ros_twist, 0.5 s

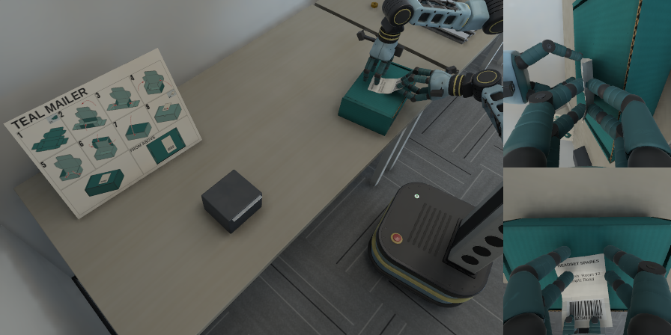R 466 -15 854, 0 1 -100, 0 -100 -1, 39, tips 18 -27 132, 19 28 132, -19 31 132, -19 -26 131. L 371 -7 864, 91 0 -42, -42 0 -91, 0, tips 18 7 131, 19 -7 131, -19 -7 131, -19 7 131. Base. Camera 276 957 1619, 33 -47 -81, -83 -56 -1

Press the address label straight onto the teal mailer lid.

right_twist: {linear: {x: 0.002, y: -0.021, z: 0.052}, angular: {x: 0.00, y: 0.00, z: 0.00}}
right_gripper: {position: 0.037}
right_thumb: {thumb_x: 0.000, thumb_y: 0.003, thumb_z: 0.000}
right_index: {index_x: 0.000, index_y: -0.002, index_z: -0.001}
right_middle: {middle_x: 0.000, middle_y: -0.009, middle_z: -0.002}
right_ring: {ring_x: 0.000, ring_y: 0.000, ring_z: 0.000}
left_twist: {linear: {x: -0.001, y: 0.000, z: 0.001}, angular: {x: 0.00, y: 0.01, z: 0.00}}
left_gripper: {position: 0.000}
left_thumb: {thumb_x: 0.000, thumb_y: -0.033, thumb_z: -0.022}
left_index: {index_x: 0.000, index_y: 0.047, index_z: -0.038}
left_middle: {middle_x: 0.000, middle_y: 0.047, middle_z: -0.038}
left_ring: {ring_x: 0.000, ring_y: -0.046, ring_z: -0.037}
cmd_vel: {linear: {x: 0.000, y: 0.000}, angular: {z: 0.000}}
